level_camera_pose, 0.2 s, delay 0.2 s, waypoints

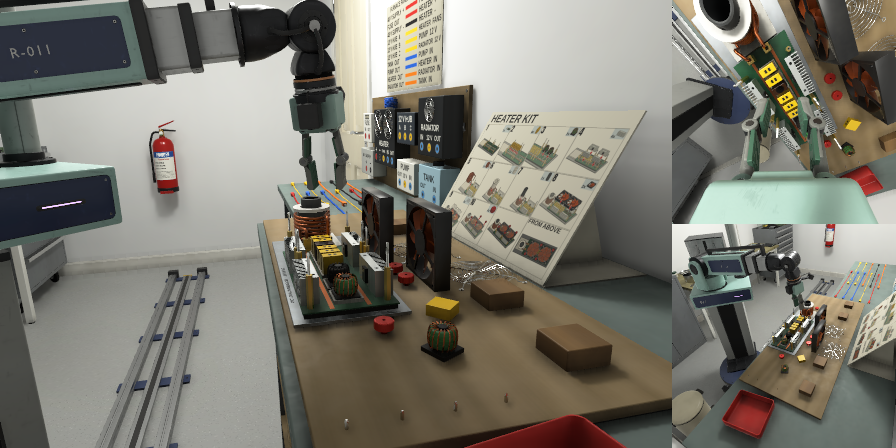R -19 104 734, 8 99 14, 95 -3 -30, 36. Base. Camera 276, -1 24 97, 100 3 0
R495526434508599514595497470036 B500500500

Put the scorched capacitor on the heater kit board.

R494547433504600503599496513036 B500499500
